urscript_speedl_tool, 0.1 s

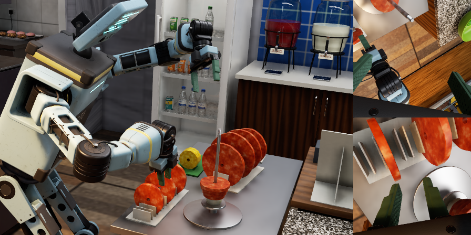R -5 712 1520, 8 95 32, 49 -31 81, 32. L 123 380 1612, 11 82 -56, 53 -53 -67, 110. Base. Camera 869, 2 30 95, 100 -5 0

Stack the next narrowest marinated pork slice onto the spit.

speedl(in_tool([0.081, -0.029, -0.005, 0.87, 0.48, -0.15]), a=5) # right
rq_move(182) # right
speedl(in_tool([0.000, 0.000, 0.000, 0.00, 0.00, 0.00]), a=5) # left
rq_move(0) # left
set_base([0.000, 0.000, 0.00])
